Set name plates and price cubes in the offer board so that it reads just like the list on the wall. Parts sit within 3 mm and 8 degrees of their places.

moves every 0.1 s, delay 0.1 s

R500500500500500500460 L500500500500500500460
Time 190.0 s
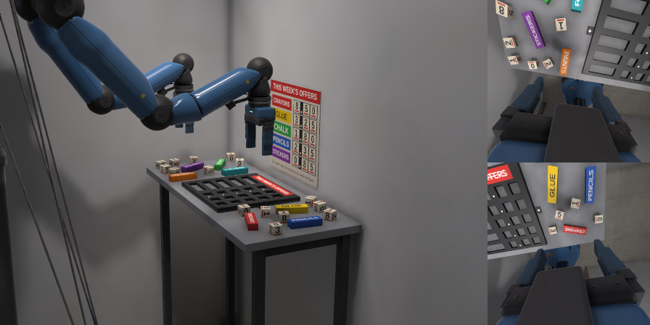C514 R509614714500600500542500409094e440580683 L447621823500600500542500409094e382587783

R497503498500500500460 L498503501500499500460
R492507494500501500460 L496507503500496500460
R485514489500504500500 L494513506500491500500
R478519485500507500460 L492517507500485500500
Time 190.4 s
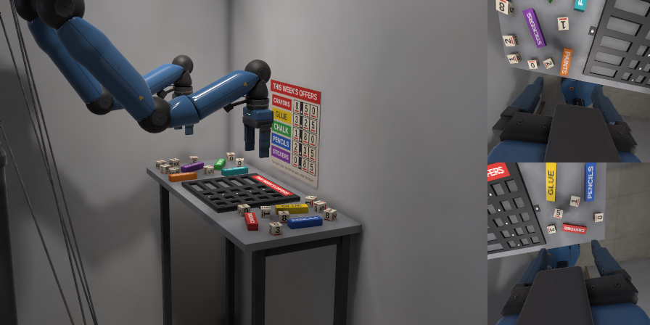C514 R507616712500600500541500409077e438581682 L446623824500600500546500411090e381587783

R472526481500510500469 L490521509500479500460
R467532477500512500500 L488525511500474500471
R464536475500513500500 L487529511500471500500
R465537475500514500500 L488530512501470499500
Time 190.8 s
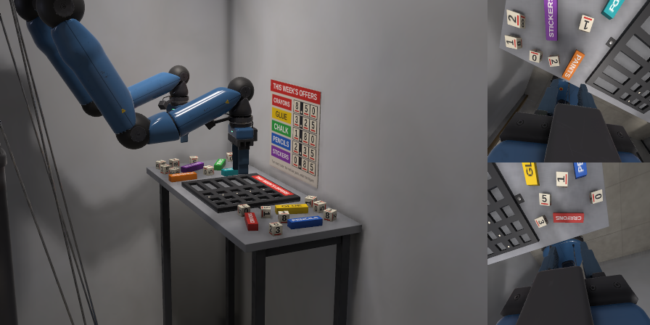C514 R494629704500600500526500403039e425591676 L441633829499600500573500432039e378589783

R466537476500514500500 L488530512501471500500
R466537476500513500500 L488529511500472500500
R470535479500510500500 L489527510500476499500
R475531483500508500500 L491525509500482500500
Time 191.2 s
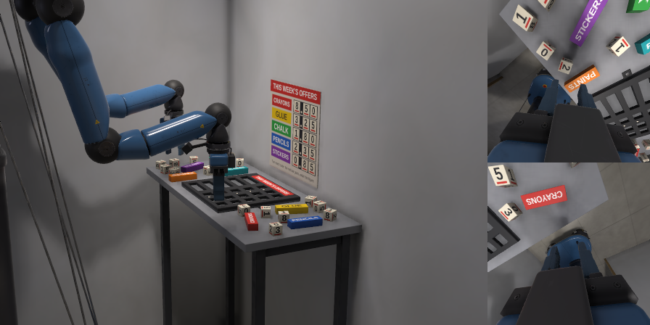C514 R479645693500600500505500400039e406598667 L436647834500600500595500470039e374590784

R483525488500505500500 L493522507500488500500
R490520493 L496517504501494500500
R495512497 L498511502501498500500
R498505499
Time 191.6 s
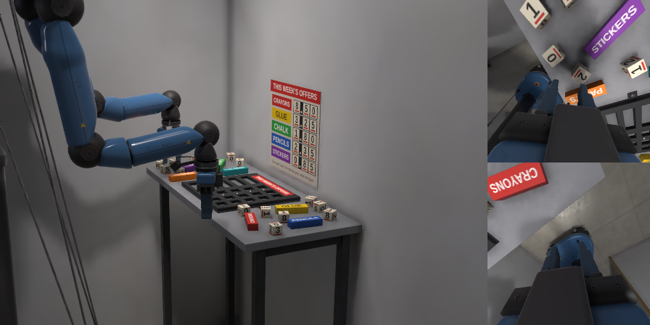C514 R472655689500600500500500400039e397600663 L433656837500600500599500485039e373591785

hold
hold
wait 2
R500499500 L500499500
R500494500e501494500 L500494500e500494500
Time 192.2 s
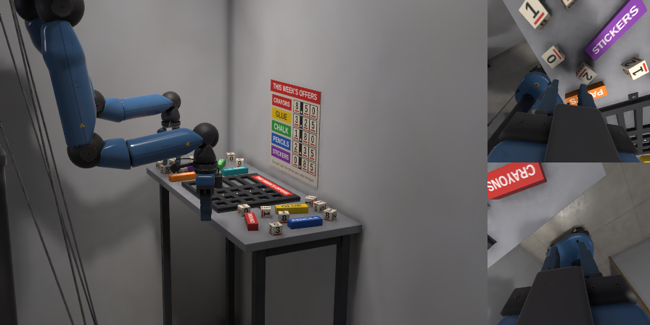C514 R472656689500600500500500400039e396601663 L433656837500600500599500485039e373591785

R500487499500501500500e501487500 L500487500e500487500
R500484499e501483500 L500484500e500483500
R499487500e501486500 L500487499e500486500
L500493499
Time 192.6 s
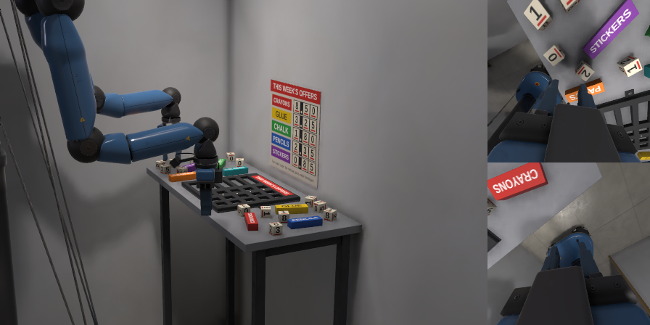C514 R472651689500600500499500400039e396596663 L434651837500600500599500485039e373586785

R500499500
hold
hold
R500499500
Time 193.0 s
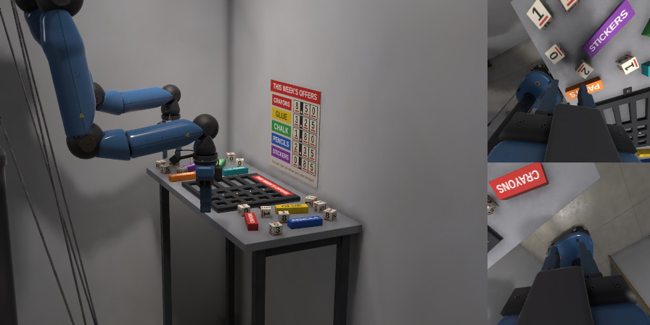C514 R472650689500600500499500400039e396594663 L434650837500600500599500485039e373585785

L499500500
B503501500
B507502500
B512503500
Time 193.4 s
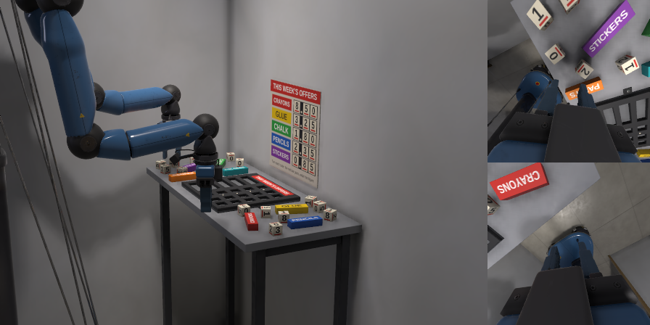C514 R472650689501600500499500400039e396594663 L434650837500600500599500485039e373585785

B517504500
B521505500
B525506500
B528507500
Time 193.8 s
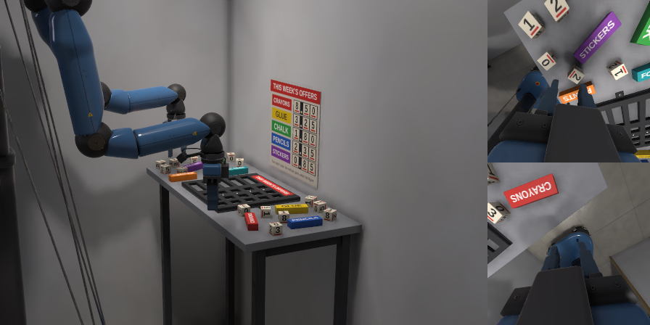C514 R478650694501600500499500400039e402594668 L439650841500600500599500485039e379585789

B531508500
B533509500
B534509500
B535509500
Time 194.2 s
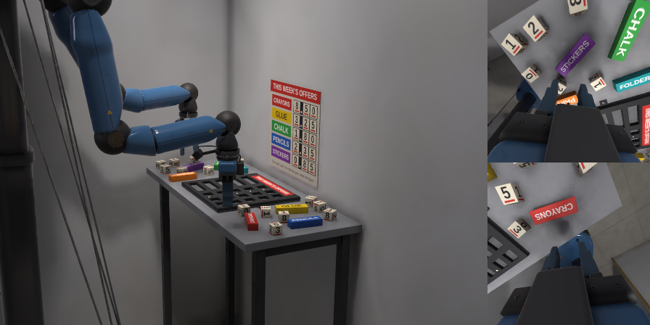C514 R488650702501600500499500400039e413594677 L450650850500600500599500485039e389585798

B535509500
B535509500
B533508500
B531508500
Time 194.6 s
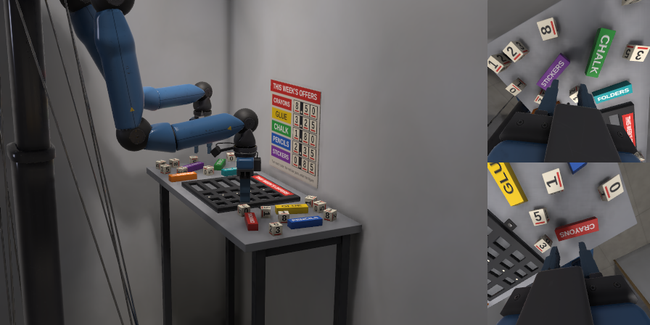C514 R501650713500600500499500400039e425594687 L463650860500600500599500485039e402585808

B527507500
B524506500
B520505500
L499498499 B516504500
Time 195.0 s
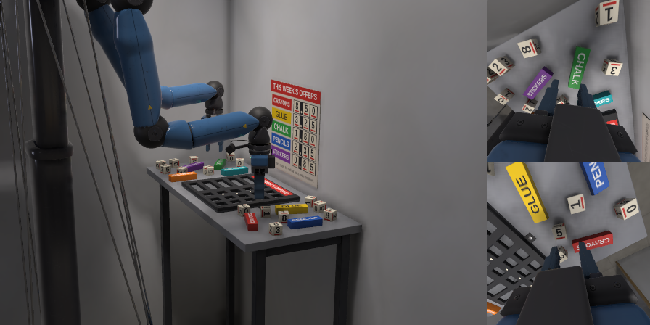C514 R511650721500600500499500400039e435594695 L473650869500600500599500485039e412585816

B512503500
B507502500
hold
hold
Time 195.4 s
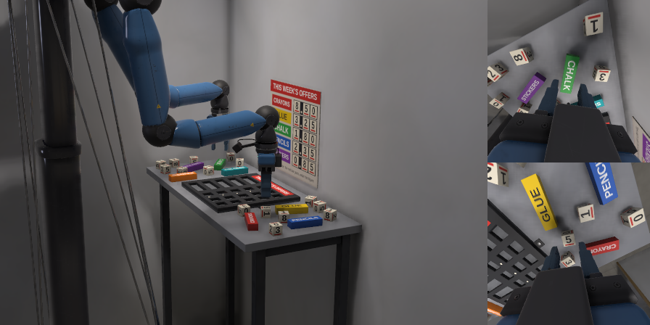C514 R516650724500600500499500400039e439594698 L477650872500600500599500485039e416585820

hold
hold
hold
hold
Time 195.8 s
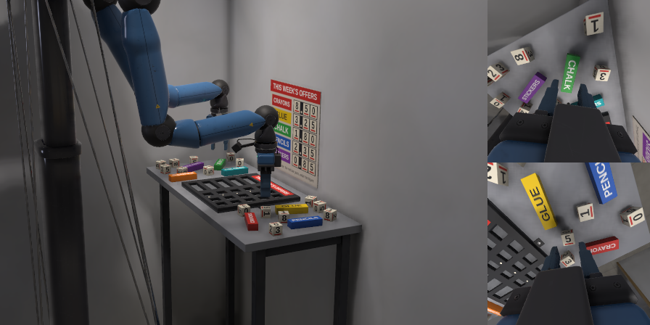C514 R515650724501600500499500400039e439594698 L477649872500600500599500485039e416585820

R501505501
R501510501
R500516500
R500521499500501500500
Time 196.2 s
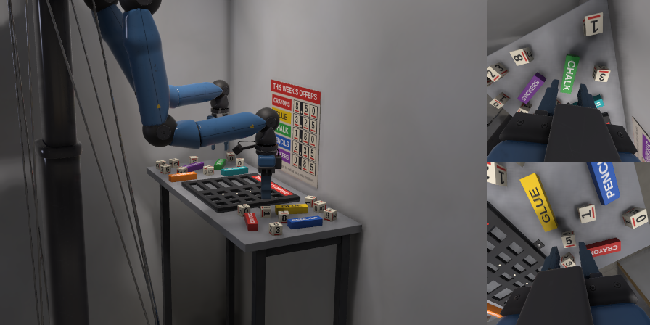C514 R516652725500600500499500400039e440594698 L477650872500600500599500485039e416585820

R500523499
R500520500500500500500
R500515500
R500510500
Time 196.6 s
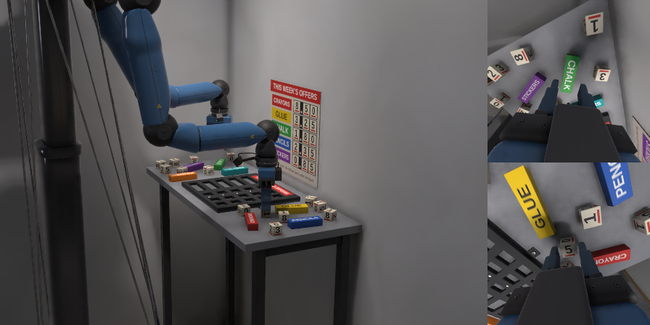C514 R516661724500600500498500400039e440594699 L477650872500600500599500485039e416585820

hold
R499501500
hold
hold
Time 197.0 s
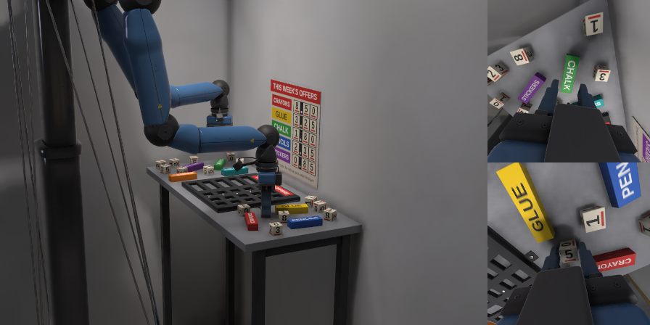C514 R516664724500600500498500400039e441594699 L477650872500600500599500485039e416585820

R500499500500500500486
hold
R500500500
hold
hold
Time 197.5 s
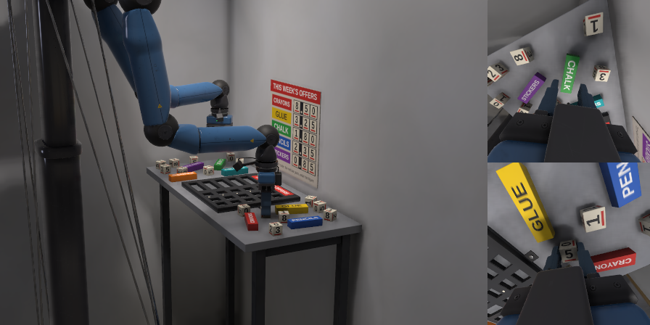C514 R516664724500600500498500400030e441594699 L477650872500600500599500485039e416585820

hold
R500499500
R500493500500500500495
R500486500
R499479500
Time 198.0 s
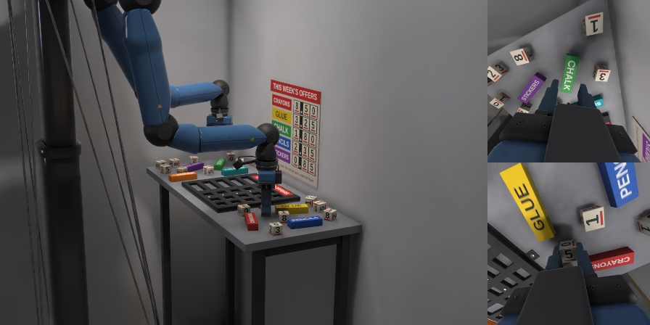C514 R516662724500600500498500400029e440594699 L477650872500600500599500485039e416585820

R498473502500499500500
R491471510500496500500
R482473519500492501500
R474481528499486501500
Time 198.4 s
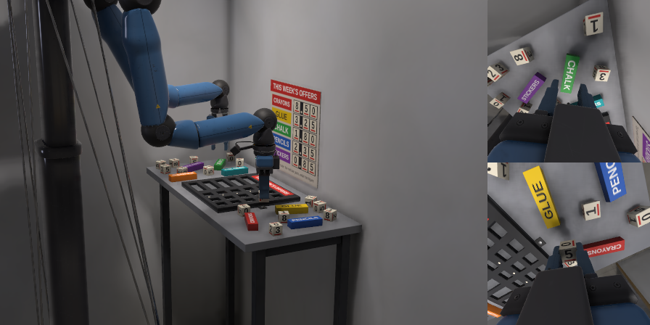C514 R513651727500600500503500400029e439594698 L477650872500600500599500485039e416585820

R468489533500481500500
R466498536500479500500
R467507535500480501500
R473516528500485501500
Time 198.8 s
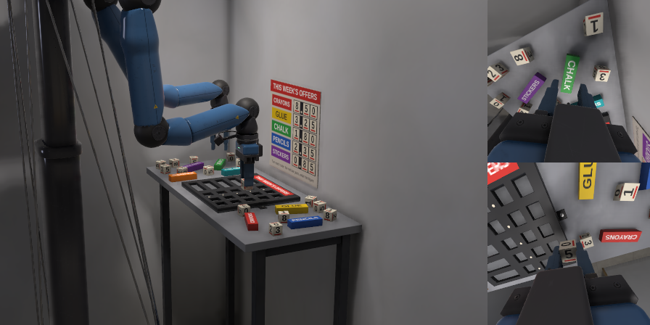C514 R500647742501600499530499405029e434595698 L477650872500600500599500485039e416585820

R481523520501490500500
R491523511
R497518503
R500510500
